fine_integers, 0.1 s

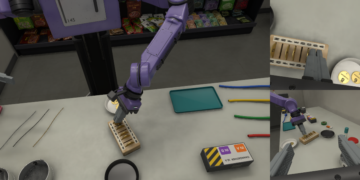R 499 -299 249, 46 87 -18, 89 -45 12, 94. L 587 53 72, 12 -48 -87, -97 -24 0, 1. Camera 1004 46 692, -65 12 -75, 24 97 -5
49856,-29864,24852,-16857,-11600,-15081,9400,58696,5289,7155,21792,-16992,5834,87

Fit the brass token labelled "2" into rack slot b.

49841,-29861,24869,-16858,-11596,-15085,9400,58609,5292,6341,21794,-16994,5836,0
